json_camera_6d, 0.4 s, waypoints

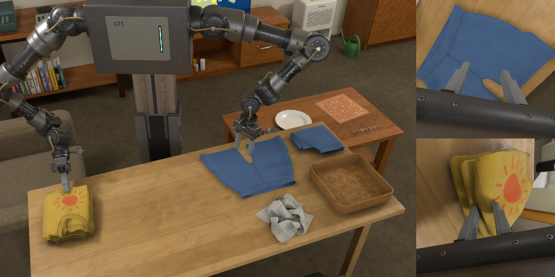R -556 200 1628, 22 96 -15, 18 -19 -96, 26. L 147 41 1707, -9 86 50, -71 -41 57, 55. Base. Camera 2037, 0 -77 -64
{"right": {"position": [-0.556, 0.200, 1.628], "rotation": [0.959, -0.179, 0.220, 0.185, -0.194, -0.963], "gripper": 0.026}, "left": {"position": [0.147, 0.041, 1.707], "rotation": [-0.700, 0.300, -0.649, -0.708, -0.411, 0.574], "gripper": 0.055}, "base": [0.000, 0.000, 0.000]}

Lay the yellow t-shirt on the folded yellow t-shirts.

{"right": {"position": [-0.567, 0.169, 1.652], "rotation": [0.957, -0.187, 0.222, 0.189, -0.177, -0.966], "gripper": 0.026}, "left": {"position": [0.147, 0.041, 1.707], "rotation": [-0.700, 0.300, -0.649, -0.708, -0.411, 0.574], "gripper": 0.055}, "base": [0.000, 0.000, 0.000]}
